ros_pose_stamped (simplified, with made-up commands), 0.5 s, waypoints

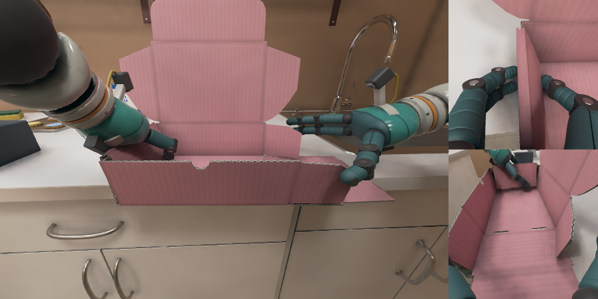R 451 -150 967, 11 94 -32, 99 -11 1, 126, tips 0 -102 126, 12 101 130, -12 102 129. L 497 123 934, 68 -10 -72, -13 -99 2, 30, tips 0 32 145, 12 -14 147, -12 -16 144. Base. Head -3 24. Camera 200 -4 1071, 92 -4 -40, -5 -100 0
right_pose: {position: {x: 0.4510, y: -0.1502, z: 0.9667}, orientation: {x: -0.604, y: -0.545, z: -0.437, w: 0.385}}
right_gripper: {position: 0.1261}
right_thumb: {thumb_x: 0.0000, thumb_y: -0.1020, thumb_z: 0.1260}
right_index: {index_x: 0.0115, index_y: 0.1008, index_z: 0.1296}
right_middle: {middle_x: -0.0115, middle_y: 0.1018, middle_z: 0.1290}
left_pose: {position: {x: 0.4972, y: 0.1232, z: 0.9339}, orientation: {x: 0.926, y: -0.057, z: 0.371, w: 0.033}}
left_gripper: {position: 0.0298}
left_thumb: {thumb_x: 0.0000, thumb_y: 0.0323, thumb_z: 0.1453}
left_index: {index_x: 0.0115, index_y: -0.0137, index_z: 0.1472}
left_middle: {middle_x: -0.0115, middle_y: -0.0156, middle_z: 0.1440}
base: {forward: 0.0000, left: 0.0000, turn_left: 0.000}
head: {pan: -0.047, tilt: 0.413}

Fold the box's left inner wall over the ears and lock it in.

right_pose: {position: {x: 0.4526, y: -0.0948, z: 0.9585}, orientation: {x: -0.614, y: -0.535, z: -0.434, w: 0.386}}
right_thumb: {thumb_x: 0.0000, thumb_y: -0.1022, thumb_z: 0.1258}
right_index: {index_x: 0.0115, index_y: 0.1019, index_z: 0.1285}
right_middle: {middle_x: -0.0115, middle_y: 0.1021, middle_z: 0.1287}
left_pose: {position: {x: 0.4982, y: 0.1233, z: 0.9303}, orientation: {x: 0.923, y: -0.056, z: 0.381, w: 0.027}}
left_gripper: {position: 0.0328}
left_thumb: {thumb_x: 0.0000, thumb_y: 0.0335, thumb_z: 0.1454}
left_index: {index_x: 0.0115, index_y: -0.0160, index_z: 0.1472}
left_middle: {middle_x: -0.0115, middle_y: -0.0178, middle_z: 0.1438}
base: {forward: 0.0001, left: -0.0001, turn_left: 0.000}
